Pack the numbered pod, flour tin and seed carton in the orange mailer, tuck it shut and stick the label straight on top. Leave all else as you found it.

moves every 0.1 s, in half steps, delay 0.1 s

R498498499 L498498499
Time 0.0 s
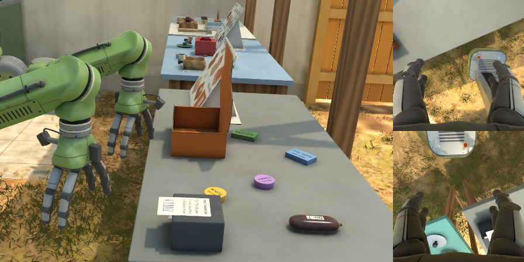C522 R448622447500600500538500592126t518426647i518574647m482574647r482426647e376575425 L464622529500600500462500408126t518574647i518426647m482426647r482574647e391578509

R489496489t500506500i500494500m500494500r500506500 L504494512
R477492476t500512500i500489500m500489500r500511500 L511490532
R461486457t500511500i500489500m500489500r500511500 L521484556
R448480441t500509499i500489499m500489499r500511499 L529478574
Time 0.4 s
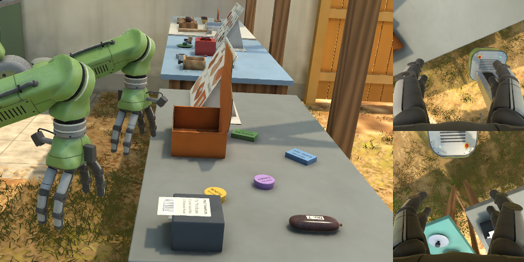C522 R444621442500600500538500592111t518437647i518564647m482564647r482436647e371575423 L467621535500600500462500408126t518574647i518426647m482426647r482574647e396577511

R448482441t500506500i500489500m500489500r500511500 L532476583
R457486451t500505500i500489500m500489500r500511500 L533476586
R473490470t500506500i500488500m500488500r500512500 L535476587
R488496487t500507500i500489500m500489500r500511500 L536476588
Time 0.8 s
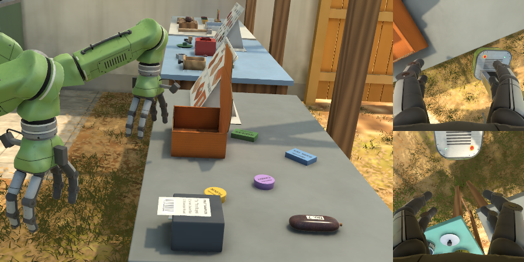C522 R435617432500600500538499592091t518444647i518551647m482551647r482449647e361574420 L474616554500600499462499408126t518574647i518426647m482426647r482574647e409573519

Rt500508500i500496500m500496500r500504500 L536476588
Rt500508500i500496500m500496500r500504500 L534476587
Rt500508500 L530478576
Rt500500501i500492499m500492499r500508499 L523480561
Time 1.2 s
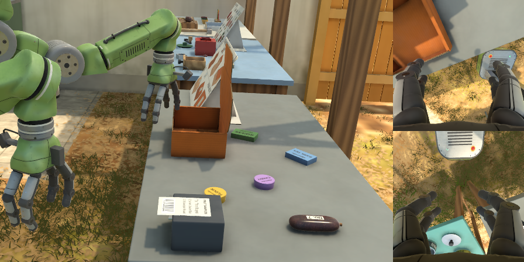C522 R435617432500600500538500592075t518454647i518545647m482545647r482455647e361574420 L482611572499600499462499408126t518574647i518426647m482426647r482574647e421568530

Rt500508500i500480498m500480498r500520498 L511486537
Rt500502500i500500501m500500501r500501500 L503492514
Rt500507499i500495500m500495500r500505500
Rt500499500i500510501m500510501r500490501
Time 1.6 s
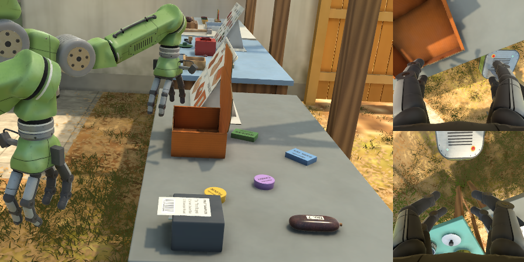C522 R435617432500600500538500592062t518458647i518537647m482537647r482464646e361574420 L484610577500600500462500408126t518574647i518426647m482426647r482574647e424566533

hold
Rr500493500
hold
R496498499 L497498497
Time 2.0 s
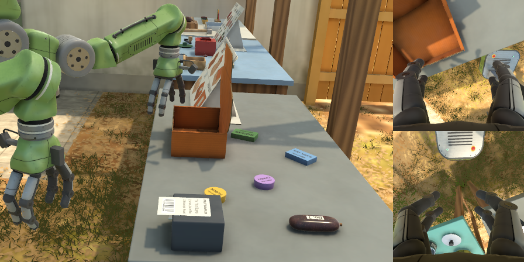C522 R435617432500600500538500592069t518457647i518542647m482542647r482458647e361574420 L484610577500600500462500408126t518574647i518426647m482426647r482574647e424566533

hold
hold
hold
hold
B502504503
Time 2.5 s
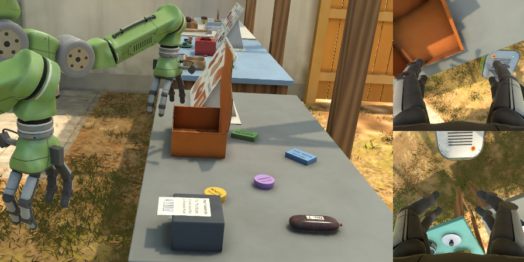C522 R435617432500600500538500592069t518457647i518542647m482542647r482457646e361574420 L484610577500600500462500408126t518574647i518426647m482426647r482574647e424567533

B505511509
B509519515
L502504505 B512525520
B515532525
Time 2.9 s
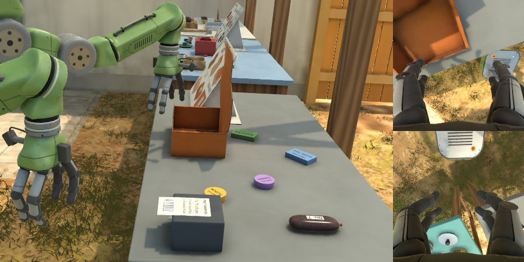C522 R440617438500600500536500593069t518457647i518542647m482542647r482457646e369574425 L484609584500600500465500406126t518574647i518426647m482426647r482574647e427567541

B517538529
B520544534
B522549538
B523552541
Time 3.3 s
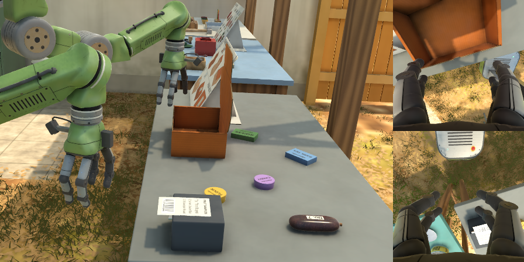C522 R457617459500600500527500596069t518457647i518542647m482542647r482457646e388574441 L488609610500600500474500404126t518574647i518426647m482426647r482574647e434567562

B524555543
B525559546
B526561547
B527562548
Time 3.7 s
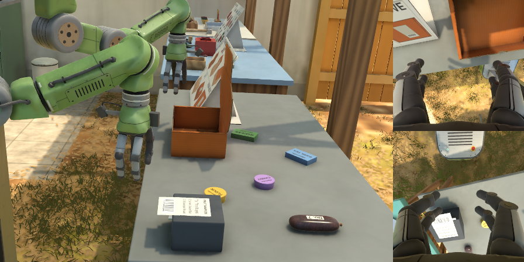C522 R477617492500600500513500599069t518457647i518542647m482542647r482457646e411574466 L487609645500600500487500401126t518574647i518426647m482426647r482574647e440567592

B527561548
B526559547
B525558545
B524555543
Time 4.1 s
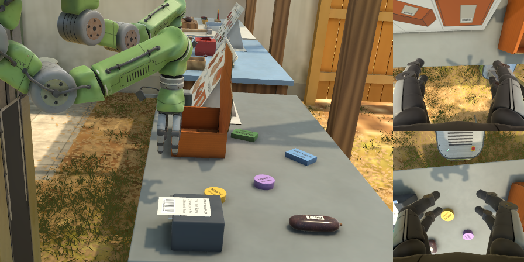C522 R493617531500600500499500600069t518457647i518542647m482542647r482457646e431574494 L481610684500600500501500400126t518574647i518426647m482426647r482574647e442567623

B523552540
B521547537
B519542533
B516536528
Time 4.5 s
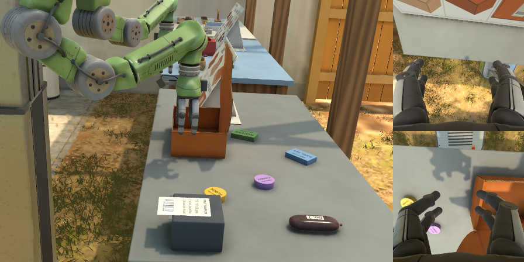C522 R501617564500600500487500599069t518457647i518542647m482542647r482457646e444574518 L472610714500600500513500401126t518574647i518426647m482426647r482574647e441567648

B513530523
B510523518
R496498495 B508515513
B505508507
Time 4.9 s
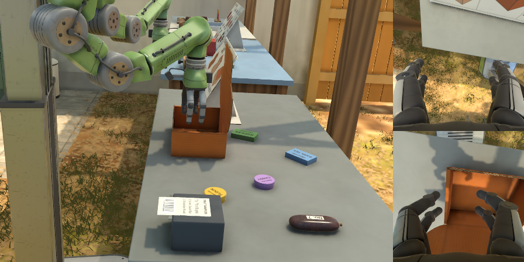C522 R504617581500600500481500598069t518457647i518542647m482542647r482457646e449574530 L465610729500600500519500402126t518574647i518426647m482426647r482574647e439567659

hold
hold
hold
hold
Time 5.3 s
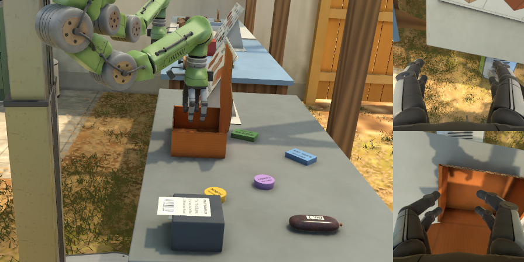C522 R505617584500600500480500598069t518457647i518542647m482542647r482457646e450574532 L464609731500600500520500402126t518574647i518426647m482426647r482574647e439567661

hold
hold
hold
hold
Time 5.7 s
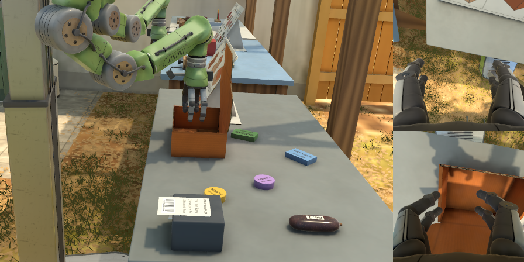C522 R505617584500600500480500598069t518457647i518542647m482542647r482457646e451574533 L464610732500600500520500402126t518574647i518426647m482426647r482574647e439566662

hold
E494501
E473504
E441508
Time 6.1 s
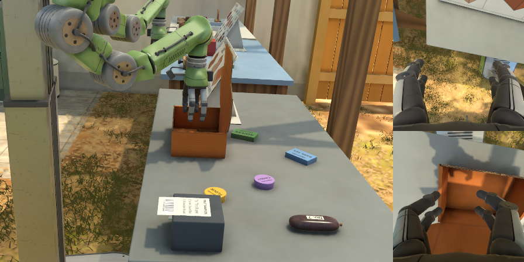C522 R505617584500600500480500598069t518457647i518542647m482542647r482457646e450574533 L464610732500600500520500402126t518574647i518426647m482426647r482574647e439567662

E407513
L499498498 E380517
E366519
E366519
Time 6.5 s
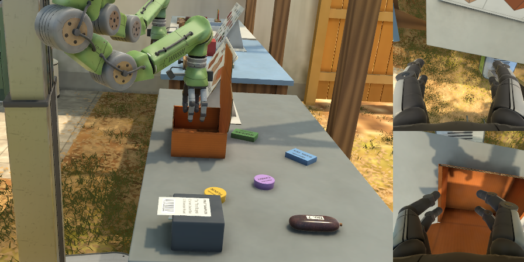C522 R505617584500600500480500598069t518457647i518542647m482542647r482457646e450574533 L464610732500600500520500402126t518574647i518426647m482426647r482574647e439566662

E382517
E411513
E447508
hold
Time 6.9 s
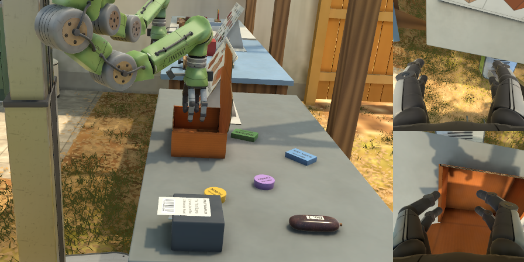C522 R505617584500600500480500598069t518457647i518542647m482542647r482457646e450574533 L464610732500600500520500402126t518574647i518426647m482426647r482574647e439566662

hold
hold
hold
hold
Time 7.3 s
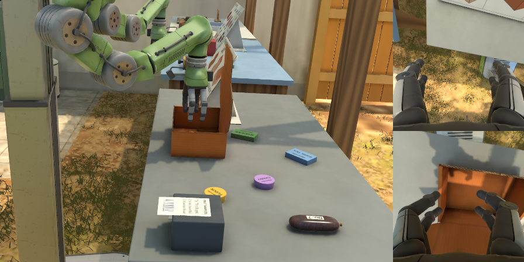C522 R505617584500600500480500598069t518457647i518542647m482542647r482457646e450574533 L464610732500600500520500402126t518574647i518426647m482426647r482574647e439566662

hold
R506476496502500492500
R512452492504502482500
R518430488507502474500
R524414487507502468500
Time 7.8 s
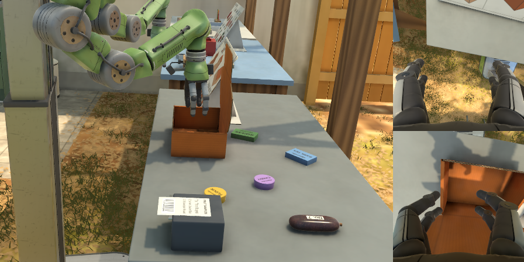C522 R508608583511599503481499598069t518457647i518542647m482542647r482457646e448572531 L464610732500600500520500402126t518574647i518426647m482426647r482574647e439566662

R528406485507502464500
R528406485509502464500
R528406485509502464500
R528406485507504464500
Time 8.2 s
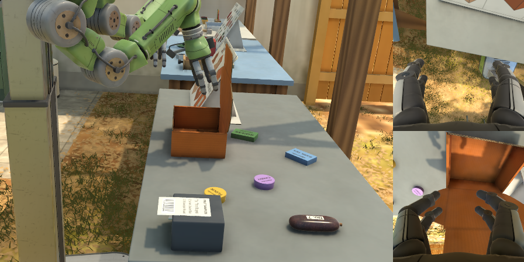C522 R515588580537592509482498598069t518457647i518542647m482542647r482457646e446571528 L464610732500600500520500402126t518574647i518426647m482426647r482574647e439566662

R530406483507504466500
R534408479509502466500e498490498
R539410469509504470500
R543416459507504476500
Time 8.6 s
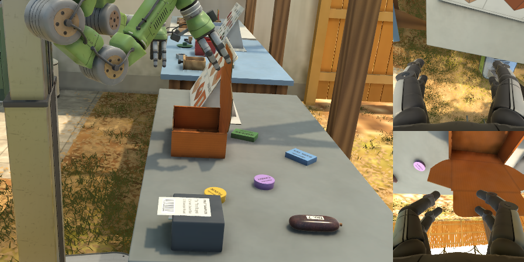C522 R522570577556582512483496599069t518457647i518542647m482542647r482457646e446569528 L464610732500600500520500402126t518574647i518426647m482426647r482574647e439566662

R551436445504506486500e524496519
R558458431504506496500e534496517
R558492421502506508500
R554520415500504514500
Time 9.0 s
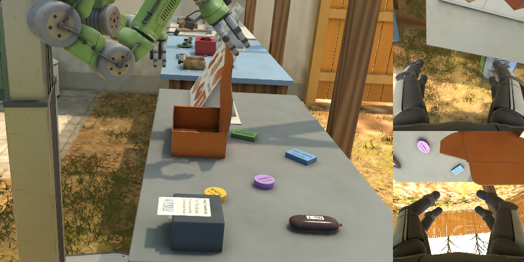C522 R534558565563577513487494599069t518457647i518542647m482542647r482457646e450568531 L464610732500600500520500402126t518574647i518426647m482426647r482574647e439567662

R548540415498504516500
R544550417498504516500
R540556421498504516500
R538560423496504516500
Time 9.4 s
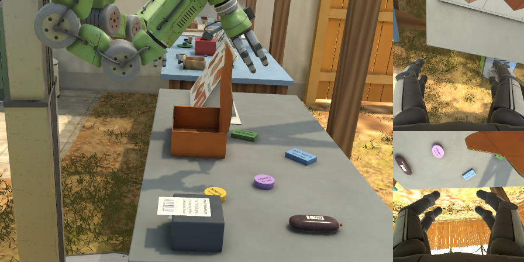C522 R545569545551585511490493599069t518457647i518542647m482542647r482457646e457568529 L464610732500600500520500402126t518574647i518426647m482426647r482574647e439567662

R538562425496504516500
R538564425498502516500
R538564425498502516500
R538564425496504516500
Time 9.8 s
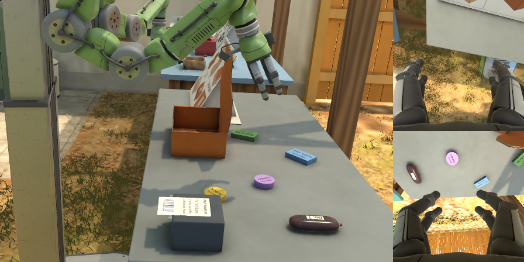C522 R554583529540591508493494600069t518457647i518542647m482542647r482457646e465568526 L464610732500600500520500402126t518574647i518426647m482426647r482574647e439567662

R536562425496504516500
R536564425496502516500
R538564425498502516500
R538564425498504516500
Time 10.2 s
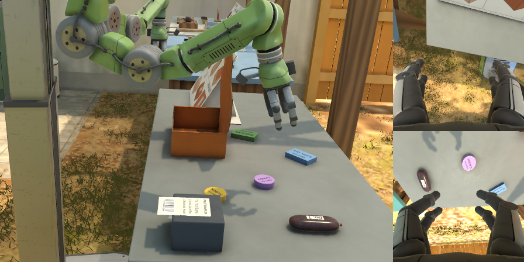C522 R562597513528596506495495600069t518457647i518542647m482542647r482457646e475568522 L464610732500600500520500402126t518574647i518426647m482426647r482574647e439567662

R538564425496504516500
R538564425496504516500e561484471
R538562427496502516500e563478469
R538562427496502516500
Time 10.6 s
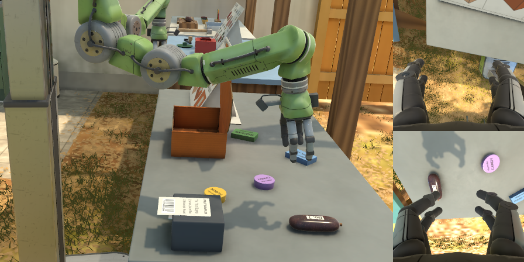C522 R570611497515599504498497600069t518457647i518542647m482542647r482457646e488565515 L464610732500600500520500402126t518574647i518426647m482426647r482574647e439566662

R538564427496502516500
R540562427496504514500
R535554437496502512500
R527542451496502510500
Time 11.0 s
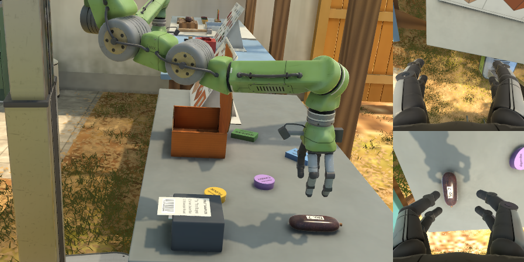C522 R578625481502600502500498600069t518457647i518542647m482542647r482457646e503558506 L464610732500600500520500402126t518574647i518426647m482426647r482574647e439566662

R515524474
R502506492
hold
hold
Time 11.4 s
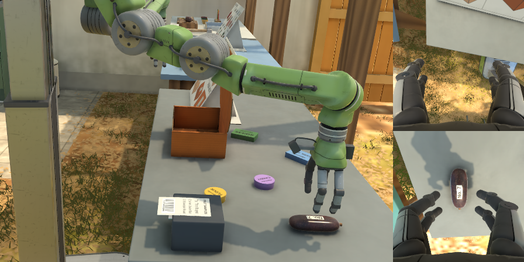C522 R579628478500600501500499600069t518457647i518542647m482542647r482457646e507556504 L464609731500600500520500402126t518574647i518426647m482426647r482574647e439567662

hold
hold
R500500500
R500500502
